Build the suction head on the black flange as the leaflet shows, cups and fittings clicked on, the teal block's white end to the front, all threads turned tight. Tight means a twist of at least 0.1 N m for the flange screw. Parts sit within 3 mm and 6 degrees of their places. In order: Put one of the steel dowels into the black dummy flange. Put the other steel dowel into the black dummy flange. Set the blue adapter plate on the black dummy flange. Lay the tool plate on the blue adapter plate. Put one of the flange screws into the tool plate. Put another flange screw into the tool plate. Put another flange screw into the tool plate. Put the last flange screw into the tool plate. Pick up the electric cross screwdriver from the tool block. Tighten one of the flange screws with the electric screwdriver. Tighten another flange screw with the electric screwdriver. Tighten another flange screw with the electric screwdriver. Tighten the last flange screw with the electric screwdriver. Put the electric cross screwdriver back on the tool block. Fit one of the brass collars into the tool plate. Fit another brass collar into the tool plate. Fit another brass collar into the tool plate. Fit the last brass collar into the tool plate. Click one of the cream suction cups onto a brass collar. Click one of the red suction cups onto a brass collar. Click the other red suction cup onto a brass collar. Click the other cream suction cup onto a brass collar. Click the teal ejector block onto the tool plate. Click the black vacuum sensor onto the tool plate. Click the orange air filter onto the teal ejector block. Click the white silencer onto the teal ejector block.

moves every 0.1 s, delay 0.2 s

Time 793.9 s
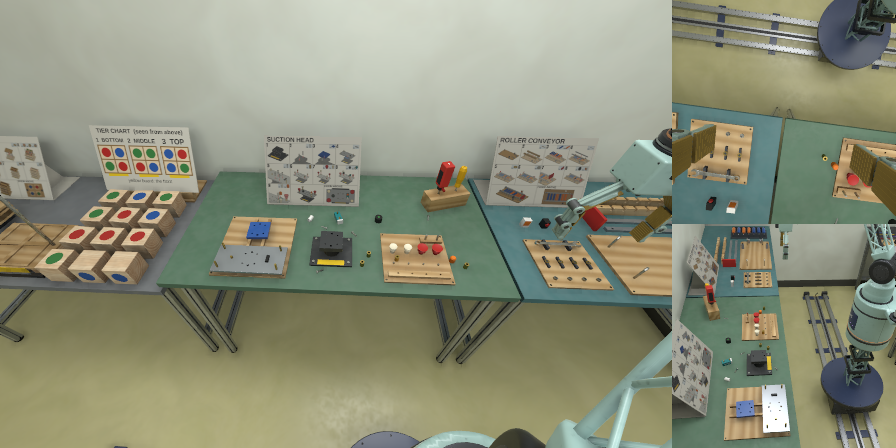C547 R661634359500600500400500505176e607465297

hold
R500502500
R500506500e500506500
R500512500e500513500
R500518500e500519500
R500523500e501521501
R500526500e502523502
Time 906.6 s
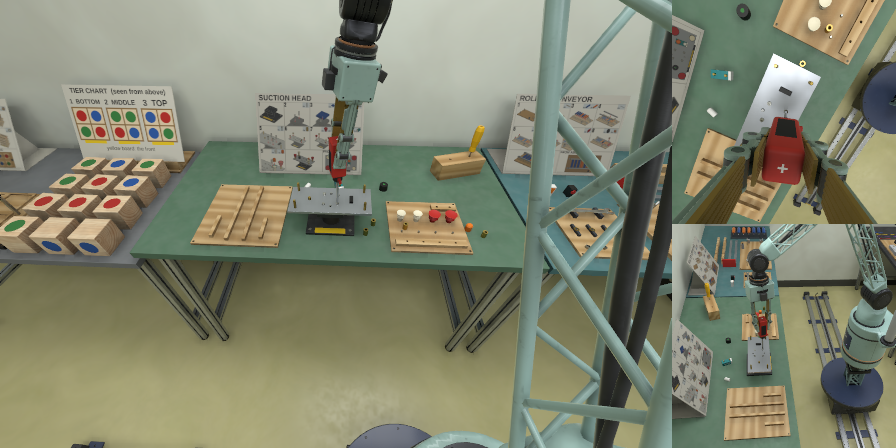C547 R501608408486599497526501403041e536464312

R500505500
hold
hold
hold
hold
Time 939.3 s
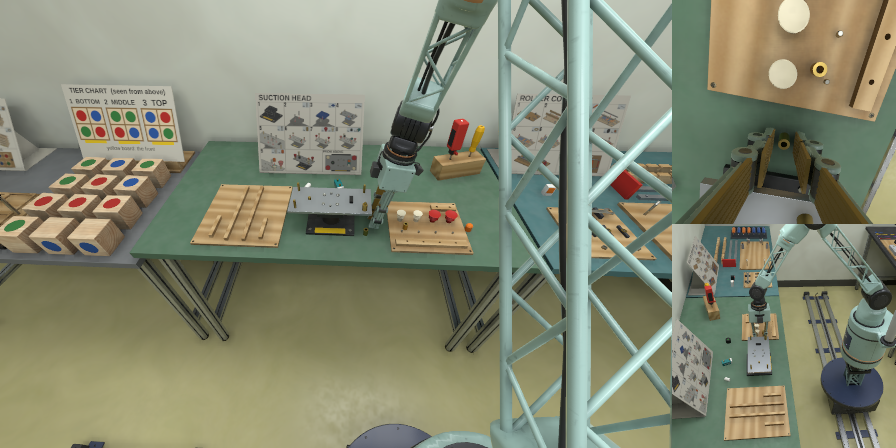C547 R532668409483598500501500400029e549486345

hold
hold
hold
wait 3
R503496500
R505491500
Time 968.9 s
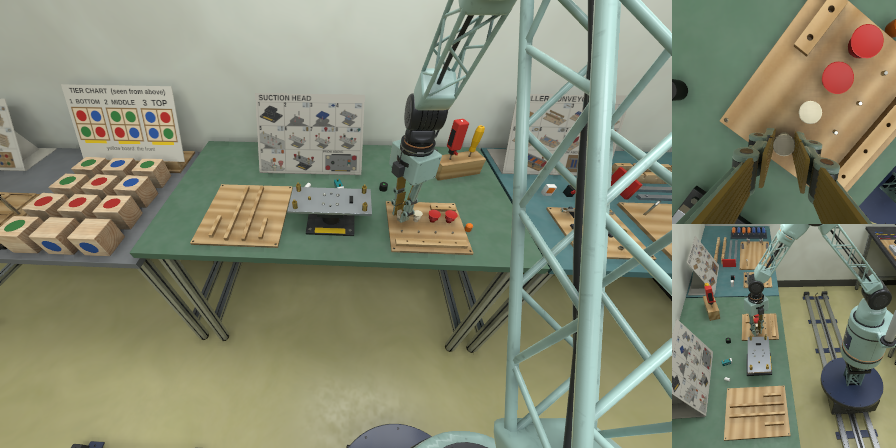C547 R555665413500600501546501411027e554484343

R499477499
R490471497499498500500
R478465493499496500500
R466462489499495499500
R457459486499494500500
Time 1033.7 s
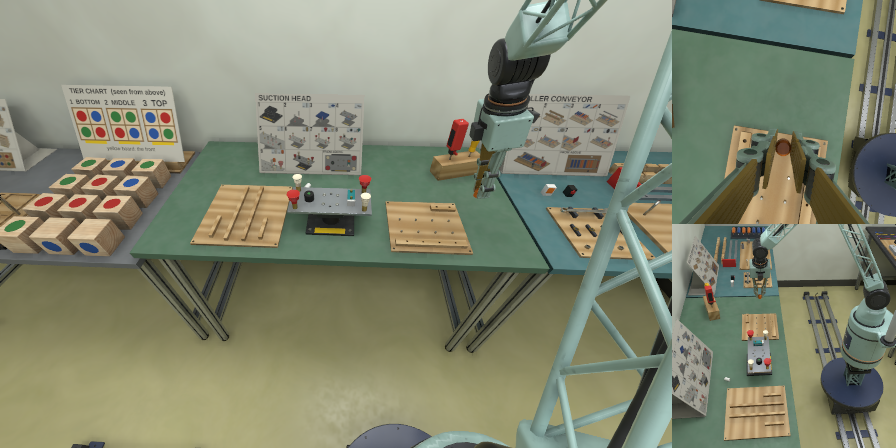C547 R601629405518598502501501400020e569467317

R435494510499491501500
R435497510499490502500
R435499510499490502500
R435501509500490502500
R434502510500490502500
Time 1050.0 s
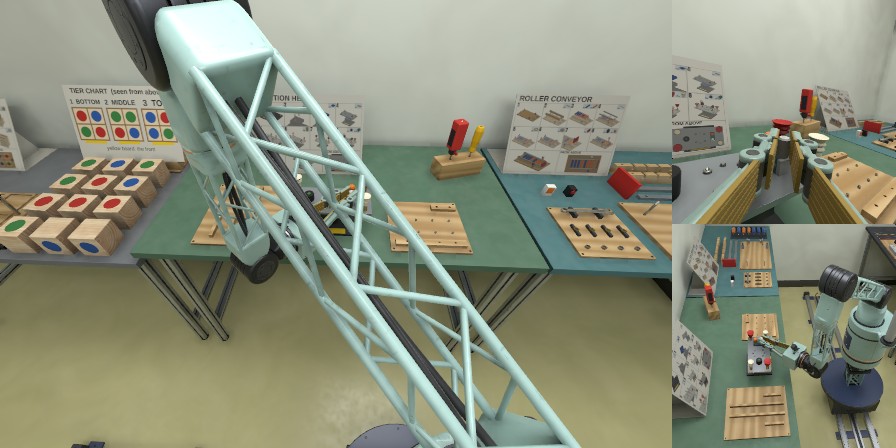C547 R509642406568503574574500432017e459521337

R500503500499500501500
hold
R500498499
R500494500
R500487500
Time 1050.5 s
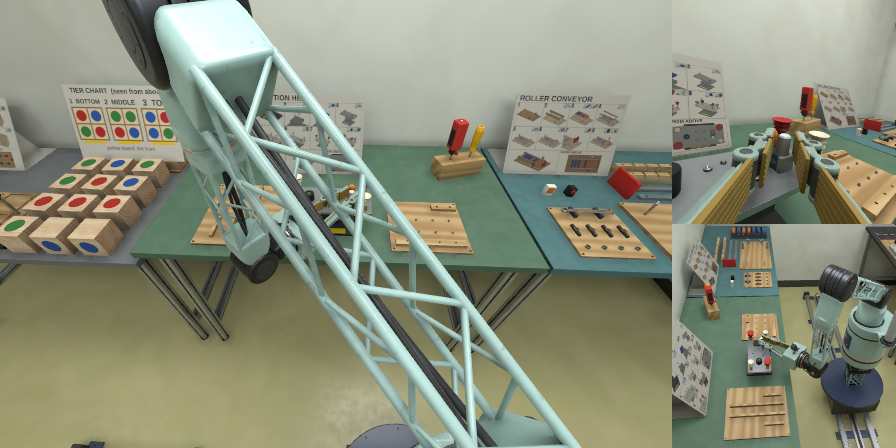C547 R509642406568504574574500432028e459521336

R500477500
R500468499500500500511
R501460494
R503456488500500500533
R505462479
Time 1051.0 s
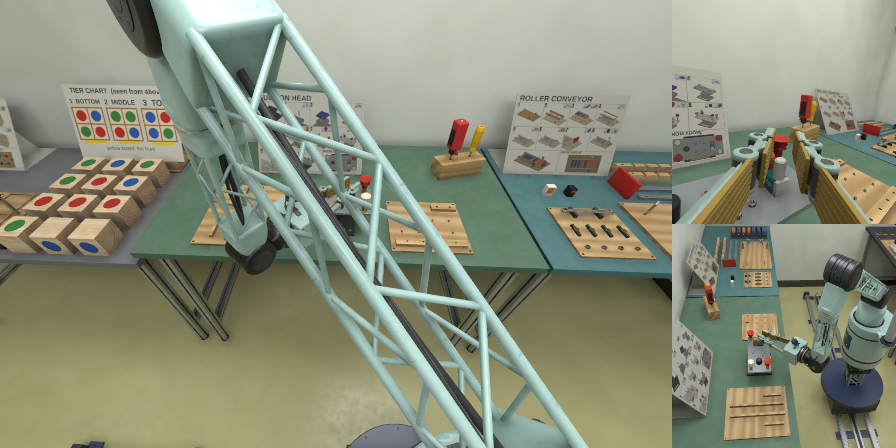C547 R509629405567505574574500433029e465508329

R507472475501501500535
R506481476
R505485480501501499511
R503490487
R502494492
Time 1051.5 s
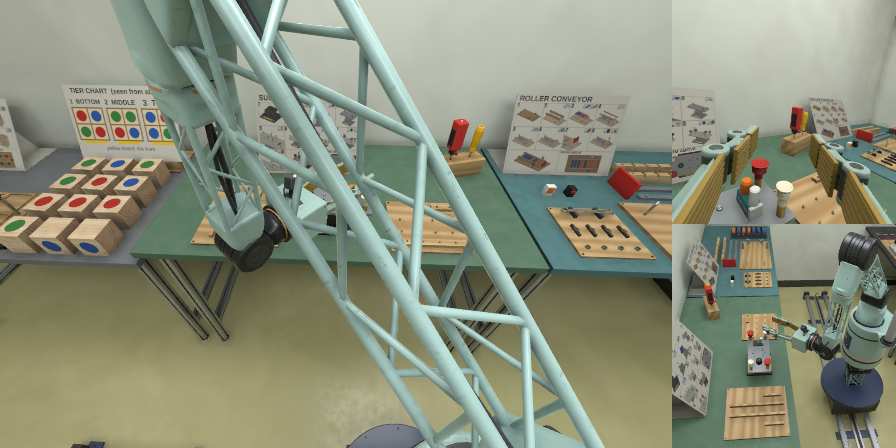C547 R512614394566506575575500433080e470493317

R501498497
hold
hold
hold
hold
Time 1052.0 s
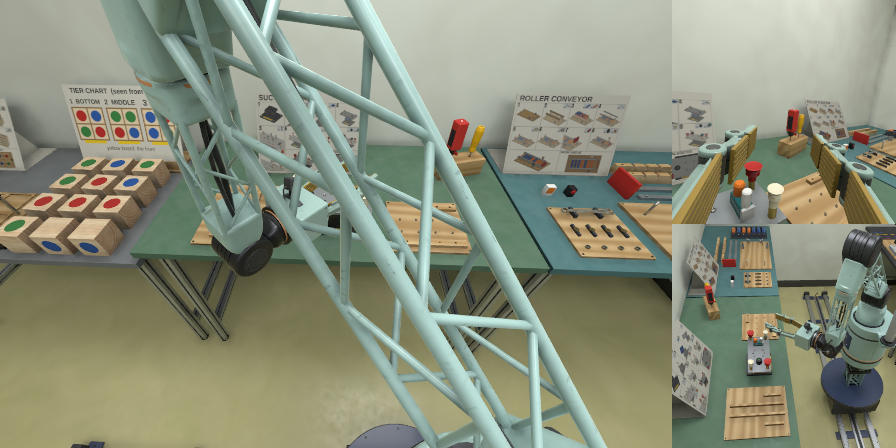C547 R513612391567505574574500433080e470492315

hold
hold
hold
hold
hold
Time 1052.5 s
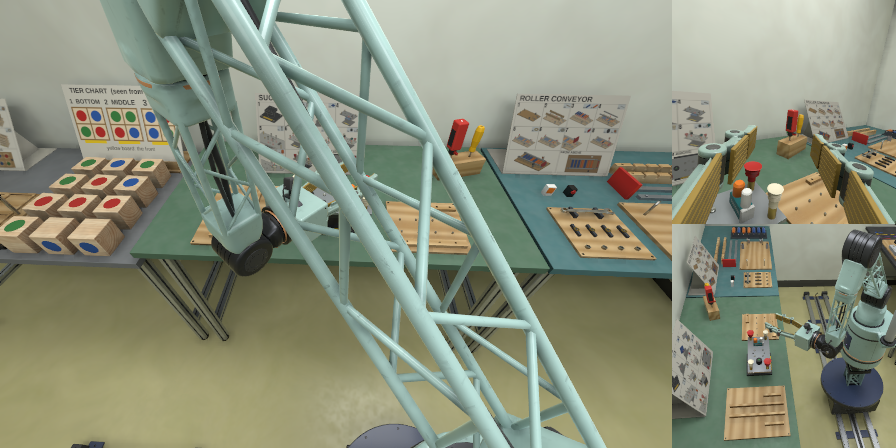C547 R513612391567505574574500433080e470492315

hold
hold
hold
hold
hold
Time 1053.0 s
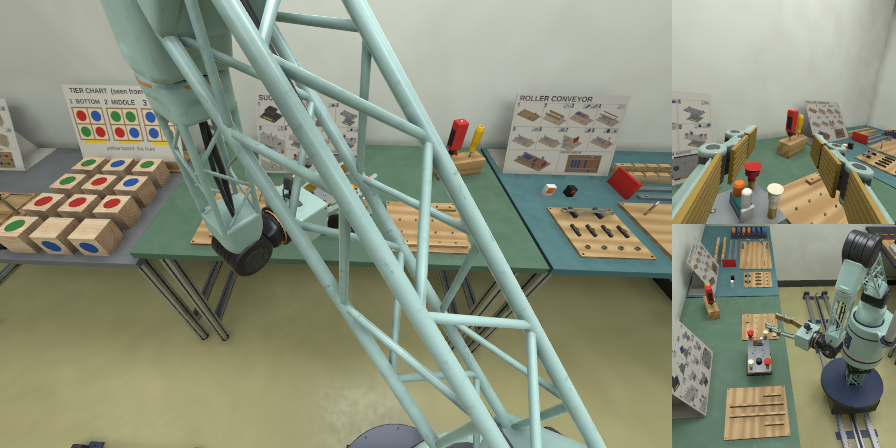C547 R513612391567505574574500433080e470492315

done
